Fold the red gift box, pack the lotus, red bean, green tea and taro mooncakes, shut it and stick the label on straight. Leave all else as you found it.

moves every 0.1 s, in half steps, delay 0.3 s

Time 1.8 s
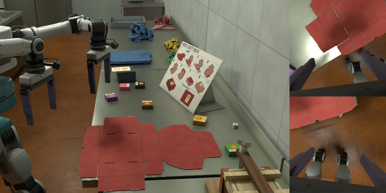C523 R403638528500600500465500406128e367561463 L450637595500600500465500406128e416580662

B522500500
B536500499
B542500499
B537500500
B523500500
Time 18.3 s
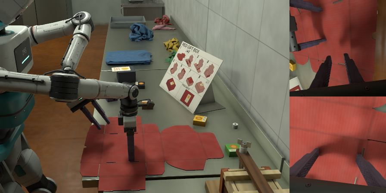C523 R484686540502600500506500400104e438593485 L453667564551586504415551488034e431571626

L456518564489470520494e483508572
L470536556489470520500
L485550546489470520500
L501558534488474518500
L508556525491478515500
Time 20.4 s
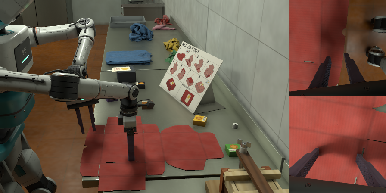C523 R484686540502600500506500400104e438592486 L438676565511599500403511477037e432580634

L503556492e502526484
L504538498
hold
hold
hold
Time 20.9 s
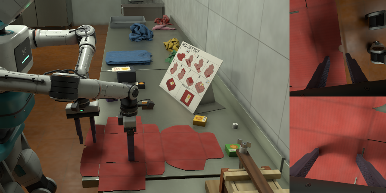C523 R484686540502600500506500400104e438592485 L438684555507600501400507496044e433587623

L503504501
hold
L503506501
L504508500
L520508500
L536506502
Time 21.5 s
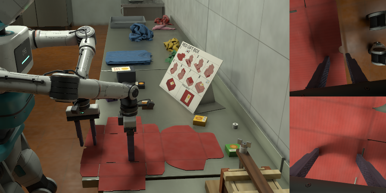C523 R484686540502600500506500400104e438593485 L439686555508600500400508496044e433587623

L529502503
L527500502
L524496501499500492500
L522490501500500485500
L524480501501498476500
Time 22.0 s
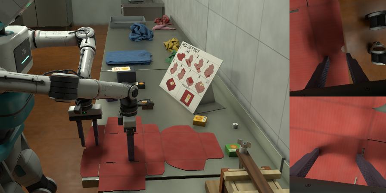C523 R484686540502600500506500400104e438593485 L440686555506600500400506496047e433588623

L527472502501498467496
L529464501501500462500
L535458500501500461500
R485538495500498504500 L548452501501498462500e494454481
L562450502500498465492
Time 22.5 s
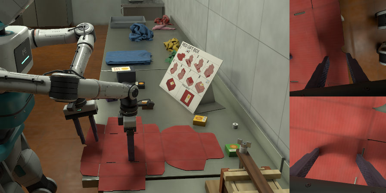C523 R484686540502600500506500400103e438593485 L441681555522598501402522496047e433584622

L577458502500498470500
L565476501502500480500
L566488502502500480500
L566504502501500478500
L564522501500500478500
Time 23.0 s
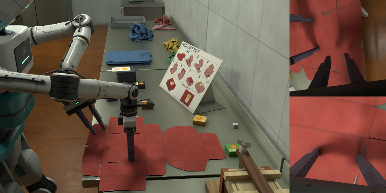C523 R484686539501600500506500400104e438592485 L453669556548588502412548496037e432574619

L556534500501500478500e504526479
L544542501500500478500e503532471
L530542500499500483500
L517526499501500491500
L504506500500500500500
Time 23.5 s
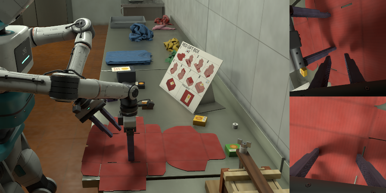C523 R484686539502600500506500400104e438592485 L469673556565576503424565497037e432577616

L485480506500500511500
L463458516500500520497
L439454526496496528500
L424464536494490531500
L423476543492482527500e491468556
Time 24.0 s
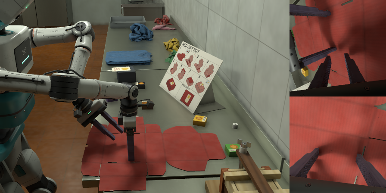C523 R484686539502600500506500400104e438592485 L469674557566575503425566497037e432580614

L428488550490476524500e491480551
L434496554490472522488e492492558
L440500558487468521474e489498566
L447508564487468521500
L456518564489470520493
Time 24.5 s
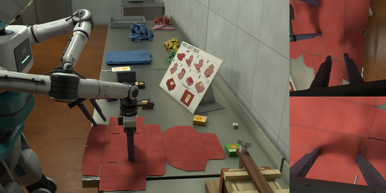C523 R484686539502600500506500400104e438592485 L449666569546589504413546480024e430570629

L470536558489470520500
L487550547489472520500
L500558535491474519500
L508556523491478515500
L509536511495488509500
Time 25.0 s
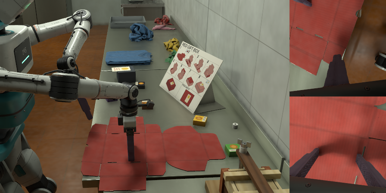C523 R484686539502600500506500400104e438592485 L437671585528596503417526451000e426573649

hold
hold
hold
R478538500 L492492482504512494511e511488474
R469538504500496504500 L481484460507524491525e520482450
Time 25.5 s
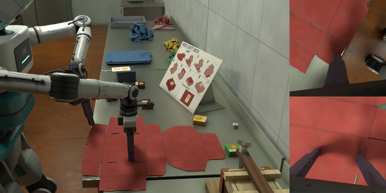C523 R484686539502600500506500400104e438592485 L437680590519598501422516439000e424581656

R458538509500494504500 L476482449511530489500e525484431
R453538511500494504500 L480482448512532486539
R451538512500494506500 L489490444512534486500
R455538511499494507500 L498498440512534486532
L511506439510534487500
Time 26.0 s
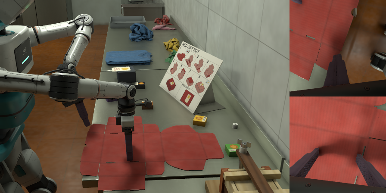C523 R482686540503600500507500400104e438592484 L433677581527596503414525456010e428578647

R473538498 L518510440510532487511
L520512444510530487500
L518512451509526490500e501500441
L512508471504516494500
L505502491501506497500
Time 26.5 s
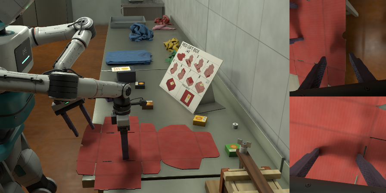C523 R478686542503600500509500400104e438591483 L434677566539592502409539484064e432578626

hold
hold
L508524494
L513546490500498500500
L518544492501496502500
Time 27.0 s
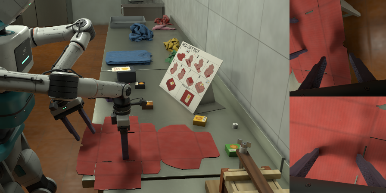C523 R478686542503600500509500400104e438591483 L436678560544590501410544498064e432578617

L521524493498498501496
L516496497
L513470499500500500485
L515454500
L522448501500500496483
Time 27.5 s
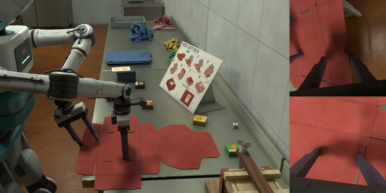C523 R478686542503600500509500400104e438591483 L440686558544590501410544496064e433584615

L531446502500500494500e493460509
L540448503501500493494
L552460504500500489500
L560478509500500485497
L566494518501498482500
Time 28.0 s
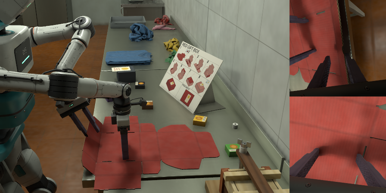C523 R478686542503600500509500400104e438591483 L445673558546589502411546497035e432576619

L565508525502498480497
L559524527501500478500
L551536524501500478500e505528491
L540544518500500480500e505530487
L531544511502500484500
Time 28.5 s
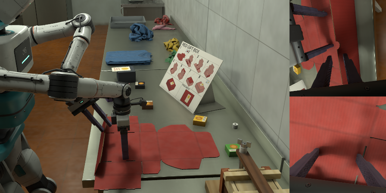C523 R478686542503600500509500400104e438591483 L460670562559581502419559497030e432573622

L524538511
L518530512
L502506514502498510500
L478482516501498519503
L447468524500496526500
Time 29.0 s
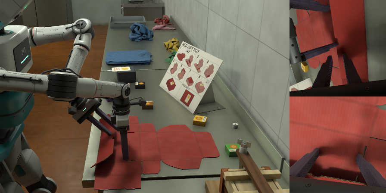C523 R478686542504600500510500400104e438591483 L465675563569572502428569497029e432579619

L424464526495492530500
L422474531492482527500e489470541
L428486539490474524490e490480543
L433494546489470520500
L439500550487470521476
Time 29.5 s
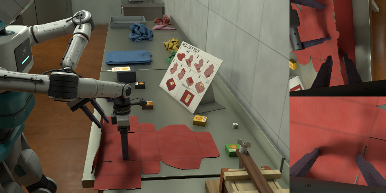C523 R478686542503600500510500400104e438591483 L453668569553585502415553491032e431571628

L446508553487470521500
L456518555489470520468
L472536551489472520500
L487550540489472520500
L500556530490474517500e489536540
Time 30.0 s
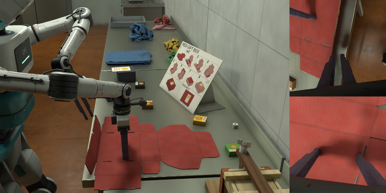C523 R478686542503600500510500400104e438591483 L436667582535594504414534462004e427570643

L508554523491478515500e491532525
L509532511
L503510503499496503500
L502502499
hold
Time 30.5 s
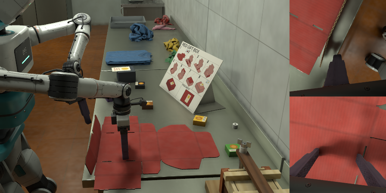C523 R478686542503600500510500400104e438591483 L433679591520598501421517441000e423579657

hold
hold
R479546496 L524500510497492499500
R477552497 L545500520496484500500
L560502523496478502500
R477554497 L567502520495474504500
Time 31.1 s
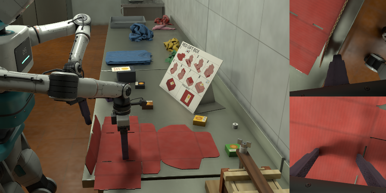C523 R478686542503600500510500400104e438591483 L434680591519598501422516439000e423579657

L566502511494470507500
L560504503494466507500
L553502493495466509500e513506479
L551502487495466509500e516504471
L549502477494466507500
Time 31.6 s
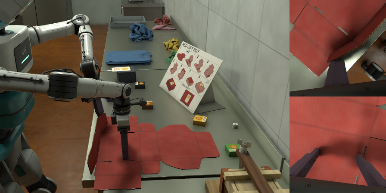C523 R478686542503600500510500400104e438591484 L450680596516599500440510421000e421581661

L543502469494466507500
L536502463491468510500
L530502459489468509500
L523504456484470509500
L517502454482472508500
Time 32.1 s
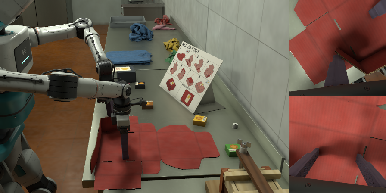C523 R478686542503600500510500400104e438591483 L462680590508600499468501405000e426584654

L511502454482472508500
L502504454480472509500e502512499
L488504446476480506500
L478502444475490502500
L467502449478496500500
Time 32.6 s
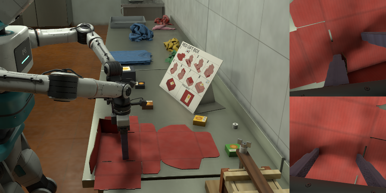C523 R478686542503600500510500400104e438591483 L466680578501599485496485401000e428589649

L470502465485498500500
L497502499500500500500
L526500537516502502500
L536496565527500502500
Re499526503 L533494584530500500513e501466497
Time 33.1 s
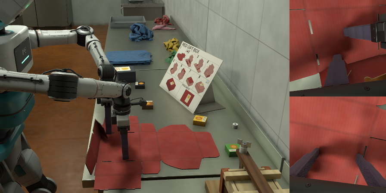C523 R478686542503600500510500400104e438591484 L459680566502595468504468405000e427592652

L525492596522500500500e490468522
Re500518504 L519490601513500501527
L513494603507500501500
L509496603505500502540
R479554502 L505502600
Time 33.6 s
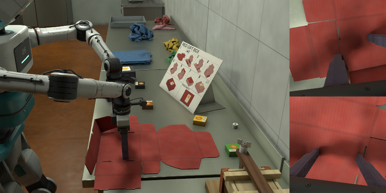C523 R478686542503600500510500400104e438591483 L466677587502599488504488401000e426586653

R483554505 L502510592503500503505
R485554511 L500528567
R487554514500498504500 L504540540
R487554516 L505544517e500510500
L504544505
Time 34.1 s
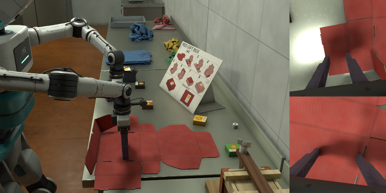C523 R478686542502600500510500400104e438591484 L467677614501600492504492400044e417586668

L504528500
hold
L505506502
hold
hold
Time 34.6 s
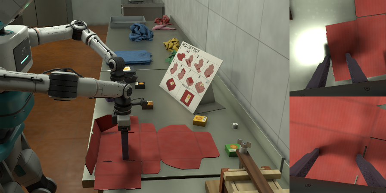C523 R478686542501600500510500400104e438591485 L467686617501600492504492400044e416589669

hold
L505508502
L508510503
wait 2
L507510486
L508510473
L508508473
L507506480
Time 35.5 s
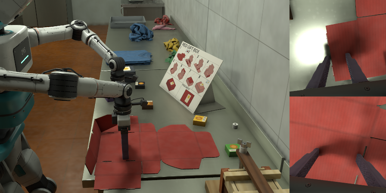C523 R478686542501600500510500400104e438591485 L467686617500600492504492400044e416589669

L507502482489502500500
R488554512 L509494479484502498500
L509486479478502499500
R487554514 L509478479473500498500
L508474477471500499506
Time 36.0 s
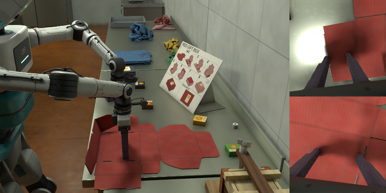C523 R478686543501600500510500400104e438591485 L467686616500600494505494400047e418589667

L509476475475502498500
L508486477481502497500
hold
L509502479
hold
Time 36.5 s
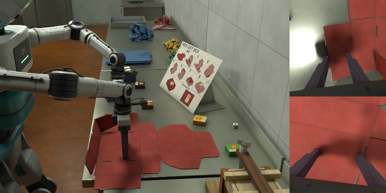C523 R478686543501600500510500400104e438591485 L467680615501597477504477403047e412590674

hold
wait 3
L509486470485500500500
L509468459478500499500
L508462451475502498500
L508472453478502499500
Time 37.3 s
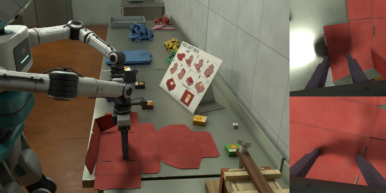C523 R478686543501600500510500400104e438591485 L467679615501597476504476403046e411590675

L507500486e488502512
L505528522
L504552535497500499500
R488554512 L505560533502500499510
L504552516
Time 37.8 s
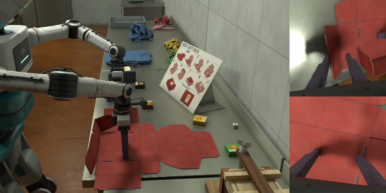C523 R478686543501600500510500400104e438591485 L467671611501593464504464407045e408589678

L507536495
L507508480494500500500
L506482474489500500500
L506460474489500500490
L506446467492500501500
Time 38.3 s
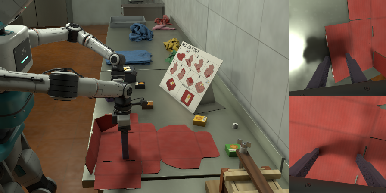C523 R478686543501600500510500400104e438591485 L467683616502593464504464407043e407595679

L505442461498500501500e510468493
L505444455505500502500
L507448449507500501500
L507454445507500501500
L507460440507500501500
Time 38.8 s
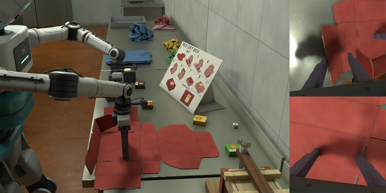C523 R478686543501600500510500400104e438591485 L467671608503591458504458409046e407591679

L508466438507500501500
L509474433505500502500
L510480431503500501500e534478451
L509488429e531480450
L510494431
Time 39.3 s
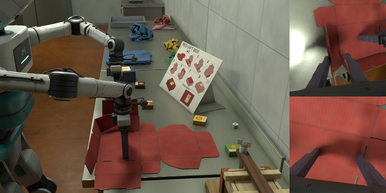C523 R478686543501600500510500400104e438591485 L468658593502594465504465406044e415583670

L508500436
L511502450496500502500
L527502486
L546502526496500500500
L565502551
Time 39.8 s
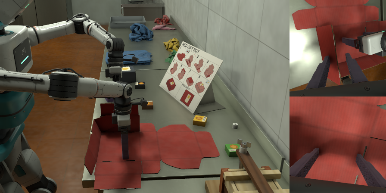C523 R478686543501600500510500400104e438591485 L468653576502594467504467406044e424579656

L577502563
L583508563496500502500e505514491
L582518561
L576530557501500497500
L566540553507500497500
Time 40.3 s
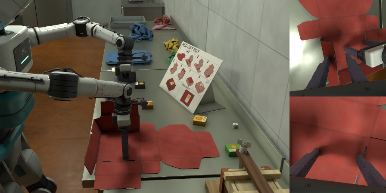C523 R478686543501600500510500400104e438591485 L481652580502594465504465406044e425582655

L553560547519498494500
L538578543529498492500
L527588532531498491500
L520586522530498489500e509512470
L512580508523498492500
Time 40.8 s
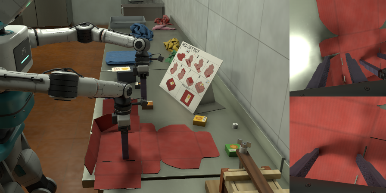C523 R478686543501600500510500400104e438591485 L498660595503595470503469405044e429588647

L506566500516498496500
L504558498
L504546500
L504528500
L504512500
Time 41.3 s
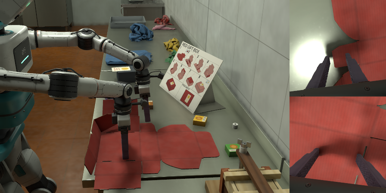C523 R478686543501600500510500400104e438591485 L501681600511599493503492400044e431594638

hold
hold
L505510485
L506510474
L506508474
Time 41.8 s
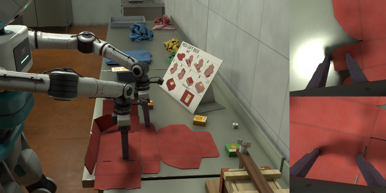C523 R478686543501600500510500400104e438591485 L501686600511599494504493400044e431597637

L505506487
L505502487493502499500
L505494487490502498500
L505480485484502494500
L505468481481504491500e489474550
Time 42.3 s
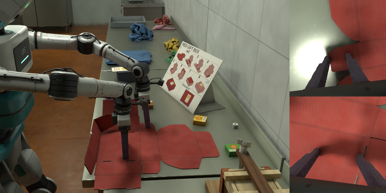C523 R478686543501600500510500400104e438591485 L502686597511599495504494400045e432597634

L506456474477504492500
L506450463474504494500
L506450448472506496500
L506456432471506499500
L507470419474506500500
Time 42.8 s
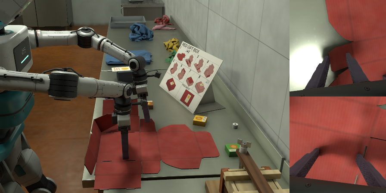C523 R478686543501600500510500400104e438591485 L501677596517597482501482402046e430593644

L508492412480504500500
L508518412485502500500e509514466
L509538418485502500500
L508558436487502501500
L509554440487502499500
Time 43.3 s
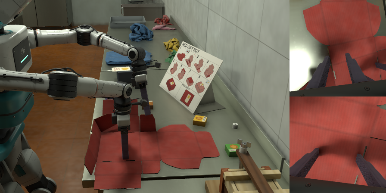C523 R478686543502600500510500400104e438591485 L502663579518592465497465406043e429590645

L506548452488502498500
L505542470491502499500
L506504504498500501500
L505462537507498501511
L499444565519498505500e499440529
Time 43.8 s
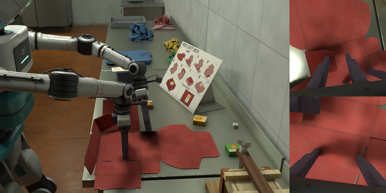C523 R478686543501600500510500400104e438591485 L502675563518588456496456410044e431599635

L491450577527496508526e500436522
L489458567529496512500e499444503
L491468551527496512500e505454481
L496486528517498510500
L502500510
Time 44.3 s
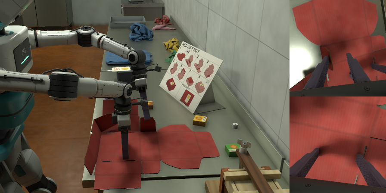C523 R478686543501600500510500400104e438591485 L501664576516594469499469405060e431590640

L503506503501500502500
hold
hold
hold
R489526509501502502500
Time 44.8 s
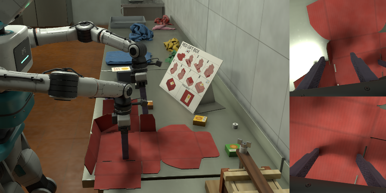C523 R478686543501600500510500400104e438591485 L499660581511597479502479402070e431584637

R489494505502506499495
R495452498501510497500
R503410488502514495489 L496498495502500499509
R498400479502516495500 L479500481507500501500
R487410475502516495472 L461506464511500506523
R467434468502514495500 L443508452517500510500
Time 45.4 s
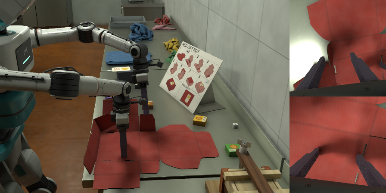C523 R477682543502600500506500400104e438588483 L500661581511597479502479402070e431584638

R443460459500514496480 L432510446521498513518
R425482451500514496500 L435516449520498511500
R416496446500514496479e456482427 L446526460517498508500e503498451
R411500444501512497500e453486429 L466550475509500505500e502514464
R411498444501512497479e448496429 L486570488503500503500
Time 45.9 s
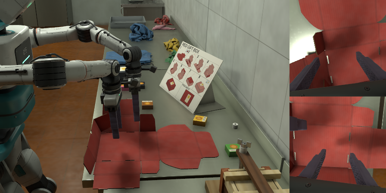C523 R472661536507600502493502400066e432575469 L490661573506599490503489401101e432581629

R411500444501514497500e443498433 L497584497
R414504445501514497485 L500586500
R428516452500514496500 L500566500
R449534461500514496500 L500544500
R476562475501514497500 L496542495
